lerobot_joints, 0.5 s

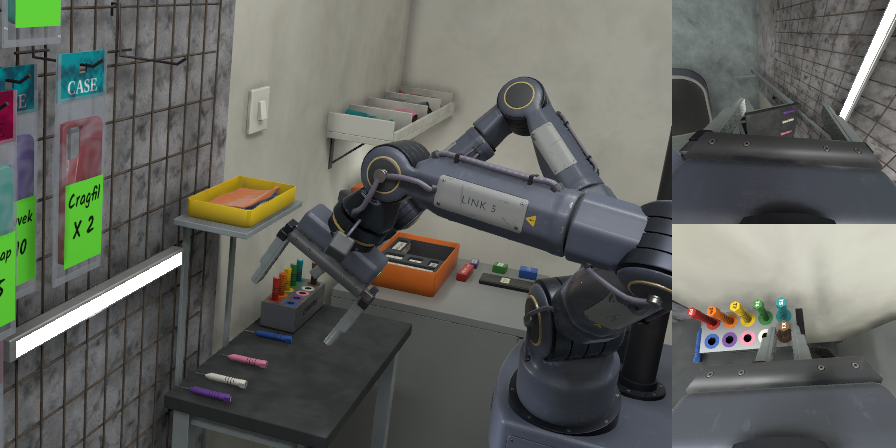R joints 21 45 18 100 -126 17 96, 630 -240 87, 68 7 -73, 8 -100 -2, 21. L joints -59 -40 -58 111 -55 65 -80, 373 432 290, 50 -2 -87, 86 7 50, 110. Torso joints 507. Base. Camera -66 1416 713, 36 -89 -28, -91 -40 10
{"right_j1.pos": 21.4, "right_j2.pos": 45.4, "right_j3.pos": 18.1, "right_j4.pos": 99.6, "right_j5.pos": -126.0, "right_j6.pos": 16.8, "right_j7.pos": 95.7, "right_grip.pos": 19, "left_j1.pos": -59.2, "left_j2.pos": -39.6, "left_j3.pos": -57.9, "left_j4.pos": 110.8, "left_j5.pos": -54.8, "left_j6.pos": 64.6, "left_j7.pos": -80.3, "left_grip.pos": 100, "t1.pos": 506.5, "forward.pos": 0.0, "left.pos": 0.0, "turn_left.pos": 0.0}

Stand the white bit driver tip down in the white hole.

{"right_j1.pos": 21.5, "right_j2.pos": 42.8, "right_j3.pos": 18.2, "right_j4.pos": 101.9, "right_j5.pos": -125.1, "right_j6.pos": 16.7, "right_j7.pos": 95.5, "right_grip.pos": 19, "left_j1.pos": -59.2, "left_j2.pos": -39.6, "left_j3.pos": -57.9, "left_j4.pos": 110.9, "left_j5.pos": -54.8, "left_j6.pos": 64.6, "left_j7.pos": -80.3, "left_grip.pos": 100, "t1.pos": 506.6, "forward.pos": 0.0, "left.pos": -0.1, "turn_left.pos": 0.0}
